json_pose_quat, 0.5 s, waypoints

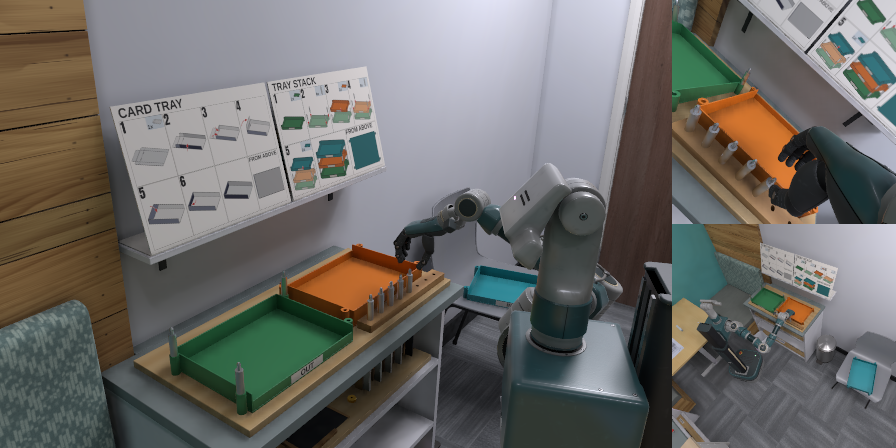R 335 -606 928, 20 -4 -98, 96 -20 20, 34, tips 15 22 124, 21 71 125, 4 71 125, -13 72 121, -27 74 110. Base. Camera 161 766 1566, 24 -90 -36, -97 -26 0
{"arm": {"position": [0.335, -0.606, 0.928], "rotation": [0.078, 0.773, 0.626, 0.065], "gripper": 0.034, "thumb": [0.015, 0.022, 0.124], "index": [0.021, 0.071, 0.125], "middle": [0.004, 0.071, 0.125], "ring": [-0.013, 0.072, 0.121], "little": [-0.027, 0.074, 0.110]}, "base": [0.000, 0.000, 0.000]}

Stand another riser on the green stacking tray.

{"arm": {"position": [0.333, -0.608, 0.920], "rotation": [0.076, 0.773, 0.626, 0.064], "thumb": [0.015, 0.023, 0.124], "index": [0.021, 0.070, 0.125], "middle": [0.004, 0.072, 0.125]}}
